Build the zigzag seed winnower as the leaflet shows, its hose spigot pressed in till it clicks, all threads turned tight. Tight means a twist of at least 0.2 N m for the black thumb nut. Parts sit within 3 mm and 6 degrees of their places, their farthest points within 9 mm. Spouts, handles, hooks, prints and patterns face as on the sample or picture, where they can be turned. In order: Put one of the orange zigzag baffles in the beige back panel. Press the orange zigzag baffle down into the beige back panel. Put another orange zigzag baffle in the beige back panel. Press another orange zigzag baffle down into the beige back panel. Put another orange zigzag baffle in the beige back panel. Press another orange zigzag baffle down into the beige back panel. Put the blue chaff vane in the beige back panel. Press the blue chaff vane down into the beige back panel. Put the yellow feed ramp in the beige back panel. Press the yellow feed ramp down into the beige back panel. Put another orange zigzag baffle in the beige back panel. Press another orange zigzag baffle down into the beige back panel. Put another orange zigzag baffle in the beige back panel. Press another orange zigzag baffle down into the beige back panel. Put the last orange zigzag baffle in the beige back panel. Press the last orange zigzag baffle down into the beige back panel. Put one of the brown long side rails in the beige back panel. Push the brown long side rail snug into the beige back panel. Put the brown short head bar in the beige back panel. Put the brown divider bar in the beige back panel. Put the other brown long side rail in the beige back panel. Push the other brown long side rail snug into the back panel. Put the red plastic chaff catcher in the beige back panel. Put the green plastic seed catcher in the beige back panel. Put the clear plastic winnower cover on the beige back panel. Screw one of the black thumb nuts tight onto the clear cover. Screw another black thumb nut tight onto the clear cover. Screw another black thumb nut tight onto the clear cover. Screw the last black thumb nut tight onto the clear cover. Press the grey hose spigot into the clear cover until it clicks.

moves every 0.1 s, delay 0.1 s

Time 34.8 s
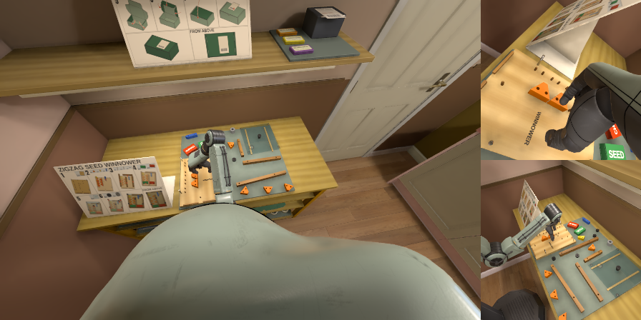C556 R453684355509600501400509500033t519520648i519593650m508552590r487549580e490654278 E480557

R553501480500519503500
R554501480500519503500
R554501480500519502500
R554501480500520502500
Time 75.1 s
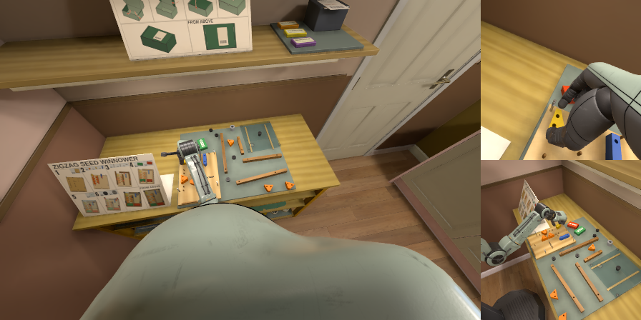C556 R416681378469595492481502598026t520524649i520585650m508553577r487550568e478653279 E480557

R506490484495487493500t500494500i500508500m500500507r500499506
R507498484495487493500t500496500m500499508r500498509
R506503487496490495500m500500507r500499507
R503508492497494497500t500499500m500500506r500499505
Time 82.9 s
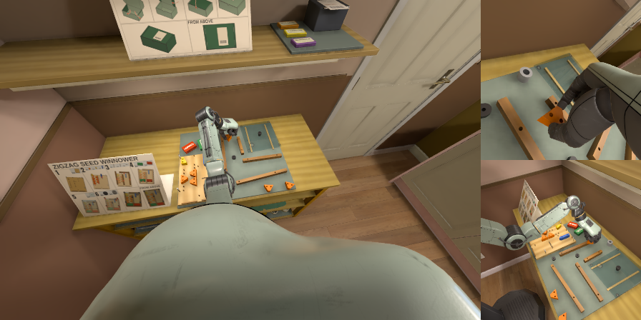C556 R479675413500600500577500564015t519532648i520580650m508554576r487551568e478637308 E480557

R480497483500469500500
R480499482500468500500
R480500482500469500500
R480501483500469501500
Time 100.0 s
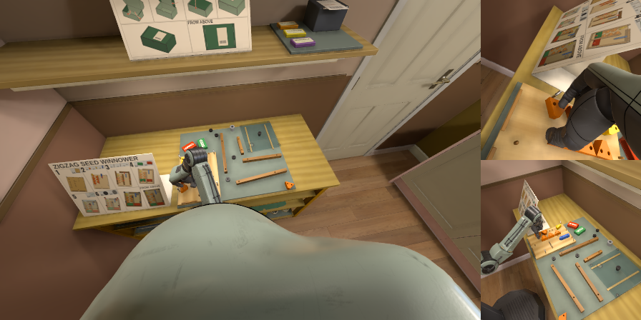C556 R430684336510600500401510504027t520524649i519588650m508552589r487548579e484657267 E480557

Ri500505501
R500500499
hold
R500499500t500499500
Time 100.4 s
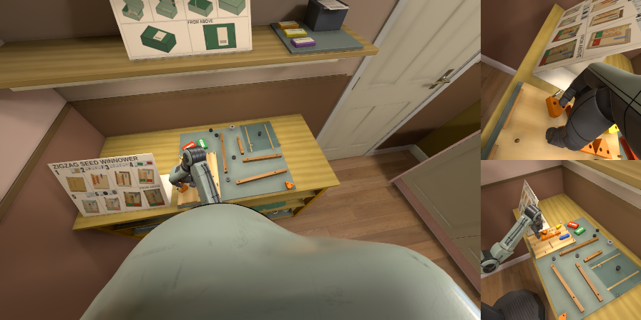C556 R430683336512599500401512504029t520524649i519592651m508552589r487548579e484657268 E480557

R500494500t500496500i500504499
R500487500i500502499
R504481500500501500500i500500499
R511480500500504500500
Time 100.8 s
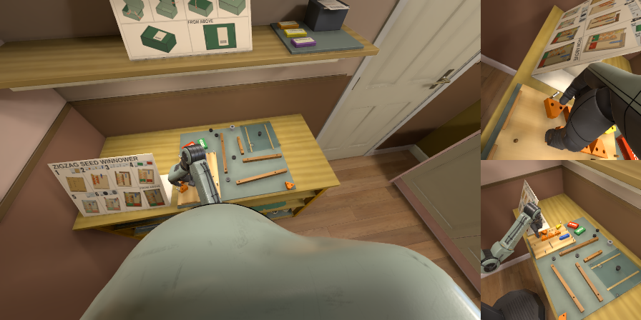C556 R431678336512599500401512505034t520520649i520594650m508552589r487548579e484656269 E480557

R524486502499510501500
R538495503498515501500i500499500
R552500502498520502500
R559500502498523502500
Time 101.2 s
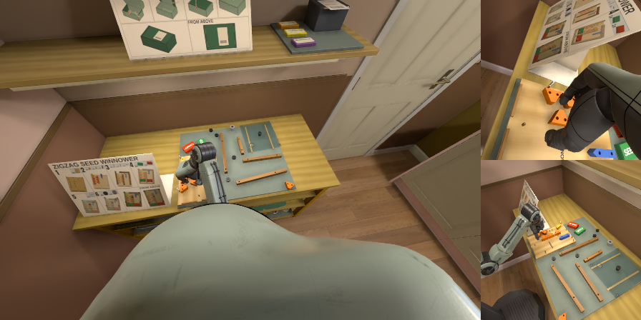C556 R446675337509600496404510526034t520520649i520593650m508552589r487548579e489658264 E480557

R562500502498524501500
R562501503499525501500
R562501503499525501500
R562501503499524501500
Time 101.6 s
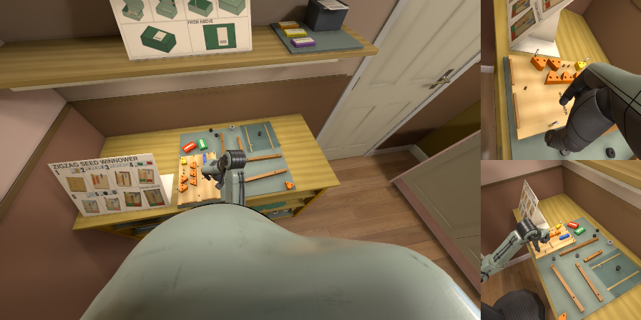C556 R473675337502600491420507559034t520520649i520593650m508552589r487548579e494659255 E480557

R562500503499524502500
R562500502499524502500
R563500502500525501500
R563501502500525501500
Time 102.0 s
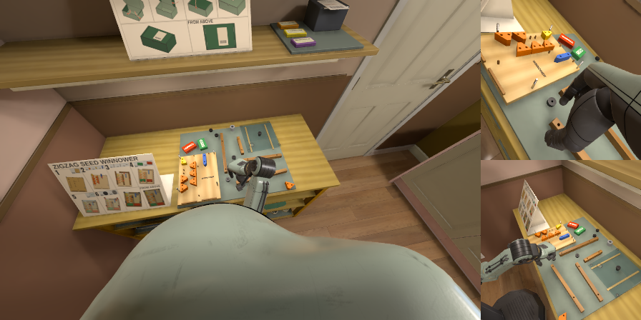C556 R500675338494599491447504585034t520520649i520593650m508552589r487548579e496660251 E480557

R562501502500524501500
R563500503500524501500
R563500503501525501500
R563501502501525501500
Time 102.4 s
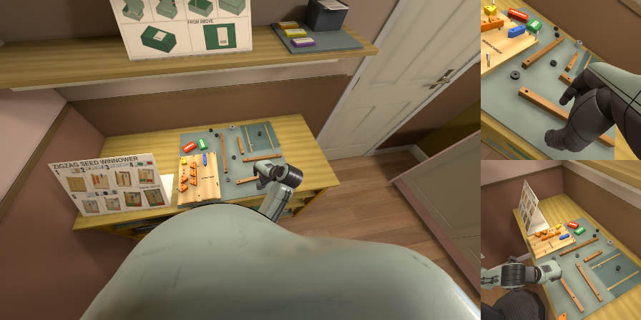C556 R527675339487599495481502598034t520520649i520593650m508552589r487548579e500659253 E480557

R563503501501524501500
R562506502501524500500
R558515502501523500500
R551524502501520500500
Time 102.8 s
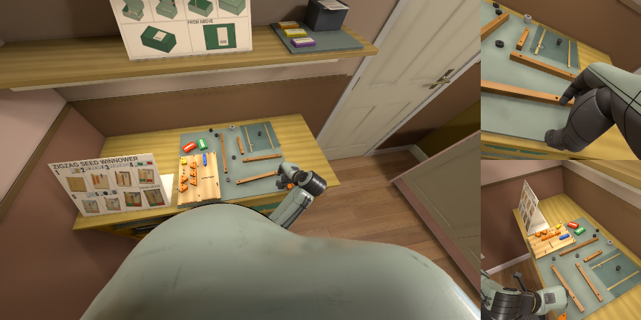C556 R554678340483599502517501599034t520520649i520593650m508552589r487548579e505659256 E480557

R538524501501515500500
R523518501501510499500
R511509501
hold
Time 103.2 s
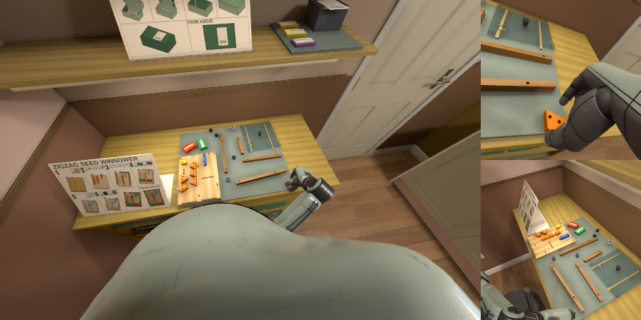C556 R565686340483598506532500595034t520520649i520593650m508552589r487548579e507658255 E480557

hold
hold
hold
R500507500500501500500t500502500i500499500
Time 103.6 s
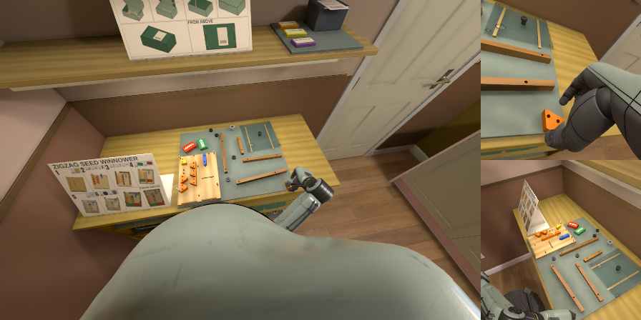C556 R565686340484599506532500595034t520520649i520593650m508552589r487548579e507658255 E480557

R499514500t500505500i500495500
R499517500
R499515500t500504500i500495500
R500510500t500504500i500495500
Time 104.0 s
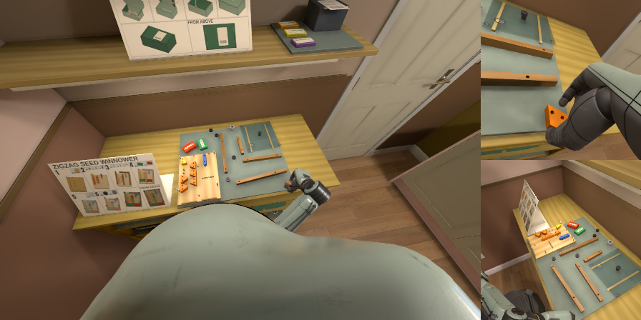C556 R565692340484598506533500594027t520524649i520588650m508552589r487548579e505659254 E480557

R500506500
Rt499504500i500495500
Rt499504500i500495500
Rt499504500i500495500
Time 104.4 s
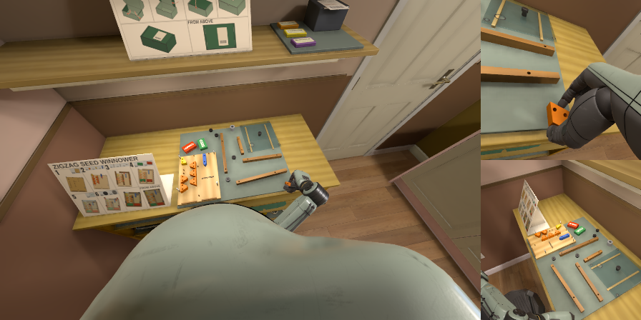C556 R565694340484599506533500594020t519529649i520583650m508552589r487548579e504659254 E480557

Rt500504500i500495500
Rt500505500i500495500
Rt501504499i501496499
R500499500t501508498i501492498m500500497r500500497
R499494500t501512497i502488497m500500496r500500496
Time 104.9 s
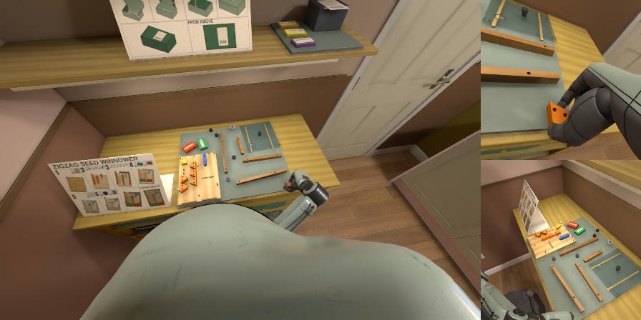C556 R565694340484599506533500594016t519531649i520580650m508553589r487548579e504659254 E480557

R497486501500499500500
R487474503500494500500t501513497i502487497m500500496r500500497
R474465504500489500500m500500496r500500497
R459468506500483500500m500500496r500500497
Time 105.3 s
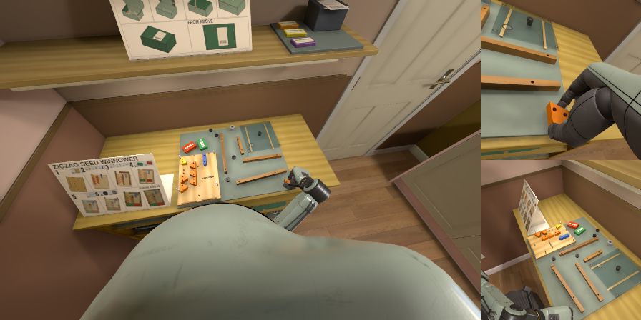C556 R559683341484599505525500597015t519532649i521579650m508553583r487548574e505659255 E480557

R447477509500478500500m500500496r500501497
R440488510500476501500m500500496r500501497
R438496510500475501500
R438500509500474501500m500501497r500501497
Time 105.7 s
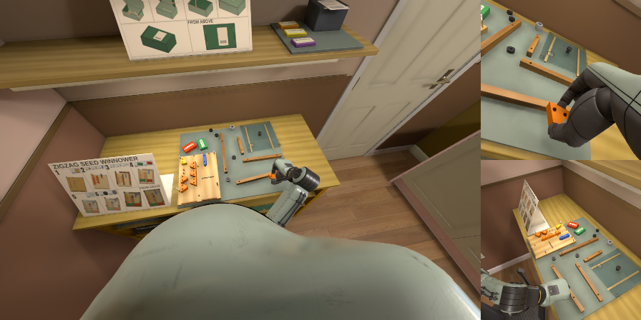C556 R535677345484599499491500600015t519532649i521579650m508553578r487549571e503659256 E480557

R438501510500474501500
R439500510500475502500
R438500510500475502500m500501499r500502499
R438500510500474501500
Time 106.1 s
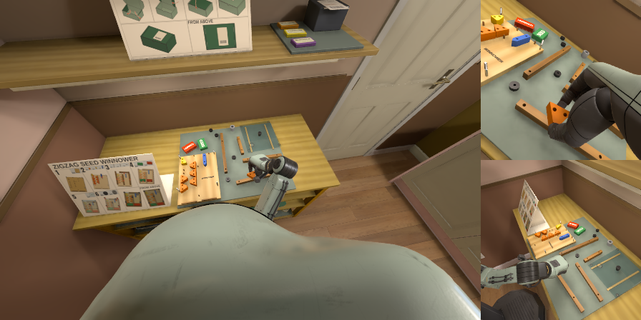C556 R508677349486599493454500589016t519532649i521579650m508554576r487551568e501659259 E480557

R438500509500474501500
R438500510500475501500
R437501509500475502500
R437500510500475502500
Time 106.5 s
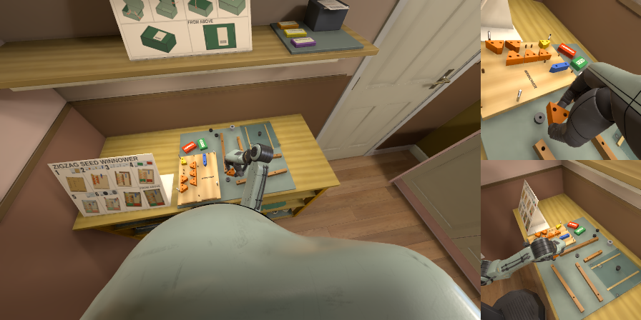C556 R481677353490599487424500565016t519532649i521579650m508555576r487552568e498657268 E480557

R438500510500475501500
R437500509500475501500
R437500509500475501500
R438500509500475501500
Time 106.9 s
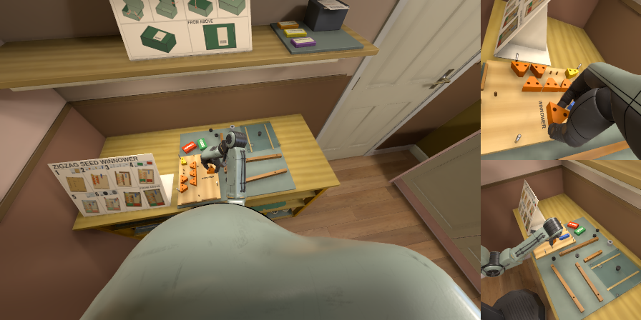C556 R454677357496599484405501532016t519532649i521579650m508555576r487552568e492653282 E480557

R438500509500475502500
R439500509500476502500
R442500509500477501500
R453501506501482501500
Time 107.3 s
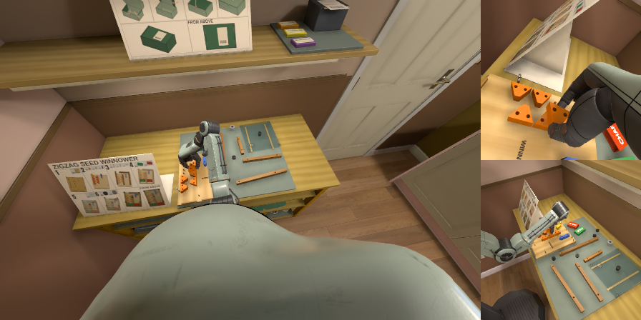C556 R428677361501598482400500495016t519532649i521579650m508555576r487552568e479644298 E480557

R467503504501488501500
R483508502500493501500
R494510501
R500507500
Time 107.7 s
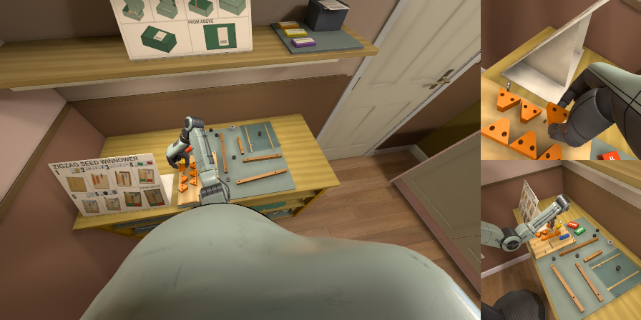C556 R419680362503598482402500483016t519532648i521579650m508555576r487552568e474639303 E480557

hold
R500500500
hold
hold
R501502501500501500500
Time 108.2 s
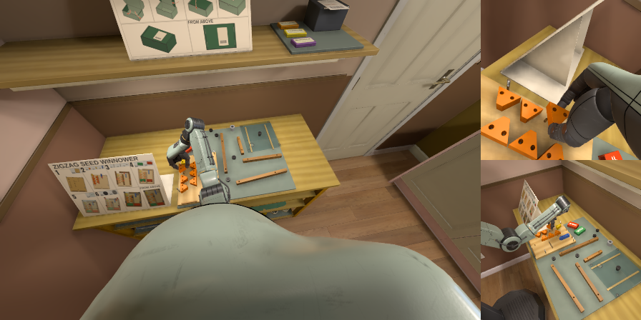C556 R419680362503598483401500483016t519532648i521579650m508555576r487552568e474640303 E480557

R501504502500503500500
R501507501
R500510500
R500511499
